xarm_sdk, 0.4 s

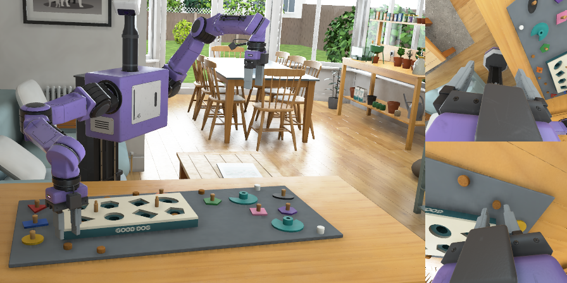R 371 -721 60, 0 0 -100, -35 -94 0, 34. L 530 94 367, 0 0 -100, 0 -100 0, 94. Base. Camera 1237 -1674 658, -42 87 -26, 89 45 5
right.set_servo_cartesian([370.7, -721.4, 60.1, 179.9, -0.1, -20.3])
right.set_gripper_position(310)
left.set_servo_cartesian([530.2, 94.5, 367.0, -180.0, 0.0, 0.0])
left.set_gripper_position(850)
base.move(0.0, 0.0, 0.0)

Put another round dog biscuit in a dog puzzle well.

right.set_servo_cartesian([370.3, -722.6, 40.7, 179.9, 0.0, -20.2])
right.set_gripper_position(265)
left.set_servo_cartesian([530.2, 94.5, 367.0, -180.0, 0.0, 0.1])
